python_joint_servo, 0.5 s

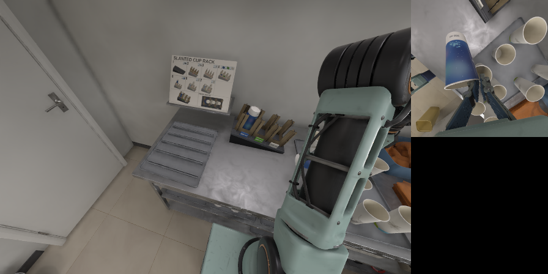R joints -5 36 -54 94 32 63 -123, 468 -287 1094, 4 -4 -100, 91 -41 5, 6. Torso joints 433. Base. Head 17 47. Camera -4 158 1569, 65 20 -73, 29 -96 0
arm.servo_j([-0.089, 0.631, -0.944, 1.638, 0.560, 1.106, -2.139])
arm.gripper.move(0.006)
torso.move(0.433)
base.move(0.000, 0.000, 0.000)
head.move(0.297, 0.819)

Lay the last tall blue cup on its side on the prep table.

arm.servo_j([0.082, 0.666, -0.693, 1.906, 0.933, 0.992, -2.407])
arm.gripper.move(0.000)
torso.move(0.435)
